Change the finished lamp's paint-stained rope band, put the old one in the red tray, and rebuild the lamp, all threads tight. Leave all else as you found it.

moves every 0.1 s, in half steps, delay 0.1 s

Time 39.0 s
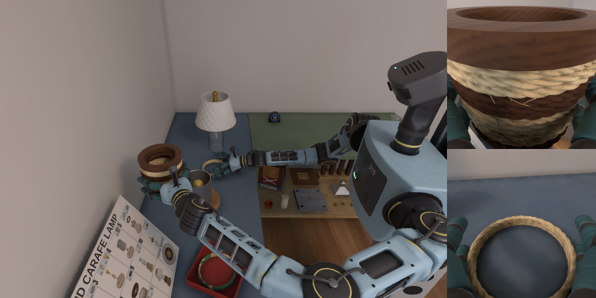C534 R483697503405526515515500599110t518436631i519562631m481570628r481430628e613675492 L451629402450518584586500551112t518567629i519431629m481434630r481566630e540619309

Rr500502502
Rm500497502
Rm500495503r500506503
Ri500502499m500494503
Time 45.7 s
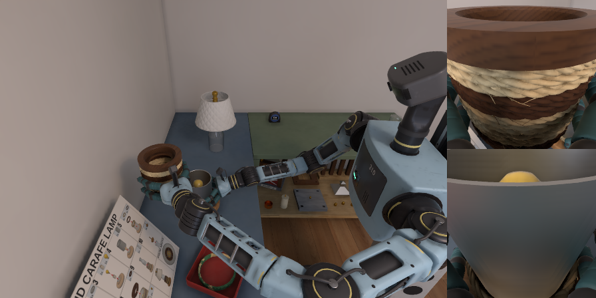C534 R469689445405526484483500599112t518420623i519580622m481573626r481427626e594676480 L451629402450518585586500551112t519567629i519432629m481434630r481565630e540619309

Rm500506497r500494497
hold
hold
R528488505 L515520515500504500500
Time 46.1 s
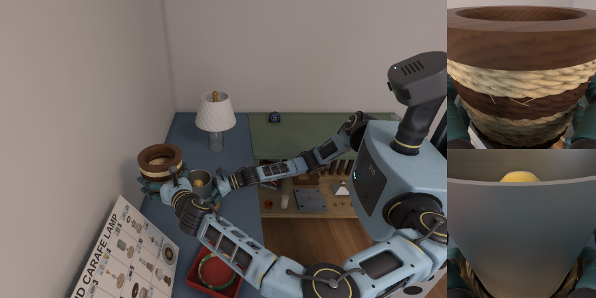C534 R469689445405526484483500599112t518420623i519580622m481579623r481422623e594676480 L450629402450518585586500551112t519567629i519432629m481434630r481565630e540619309

R554480510 L528544533500510500500
R587470516e568502543 L541564554500512500500
R603464521t500506504i500495504m500495504r500505504e582498552 L547572568500510500500
R599466527t500512507i500488507m500489507r500511507 L552570580
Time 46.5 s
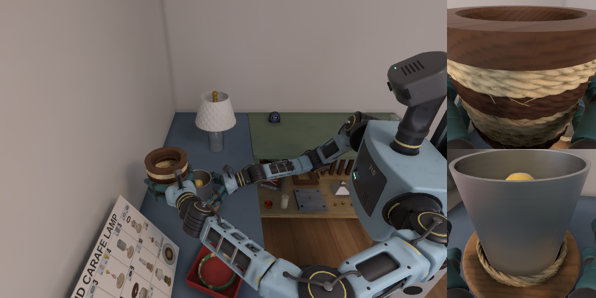C534 R480685447405526484483500599112t518422624i519579623m481578623r481422623e603677486 L455637409454518587588500547112t519567629i519432629m481434630r481565630e540625311

R586470538500502502500t500511507i500488507m500489507r500511507 L554566588500500500500
R573476563500506504500t500503502i500493503m500494503r500506503 L555556598502492500500
R566482589500512504500t500502502i500498502m500496502r500503502 L555542606502486500500
R561488613500516506500t500504502i500496502m500493503r500506503e580474542 L555524614502476500500
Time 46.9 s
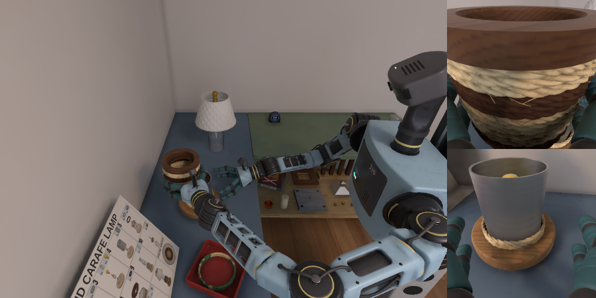C534 R492681454404526486485500599112t518431629i519569629m481569629r481431629e613676491 L462647422453518586588500548112t519567629i519432629m481434630r481565630e539628315

R556490626500520506500t500512504i500485505m500483505r500517505e580472536 L551510612500470500500
R550494632500522506500t500501500i500499501m500501500r500501500e573474527 L540498594498464502500
R544498636500524506500m500505498r500496498e569478515 L527490573496464502500
R542500636500526508500e562484505 L516490543496472502500
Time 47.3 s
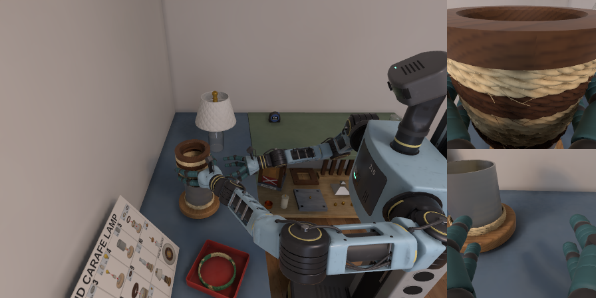C534 R500680474403523495495500600110t518436632i519563632m481562632r481439632e626671498 L470648440440517578579499561112t519567629i519432629m481434630r481565631e535615329

R538502636500526508500r500496499e554490498
R536504636502528506500e546498490
R534506637502530506500e535504482 L502496498
R532508639502532506500e525510479
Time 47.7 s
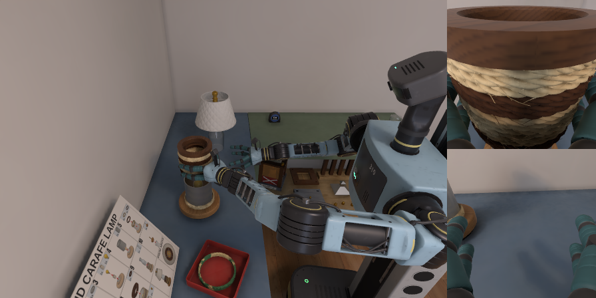C534 R506681496402520508509500600112t518433630i519567631m481567630r481433630e636668499 L471648443433517572573500568112t519567629i519432629m481434630r481565631e535607339

R530510641502534506500e515516475
R528512639502534506500e505522472
R526516635502536506500e493524470
R521514619502532506500e485526471
